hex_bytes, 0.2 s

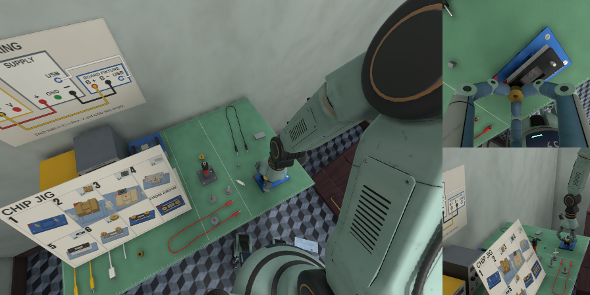R 181 672 238, 0 100 0, 69 0 -72, 21, tips 0 -20 132, 16 9 132, -15 9 132. Base. Camera 709, 0 87 49, 100 0 0

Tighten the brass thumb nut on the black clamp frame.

8008008008047FEAE1F4E800800800800800800800800800800800800
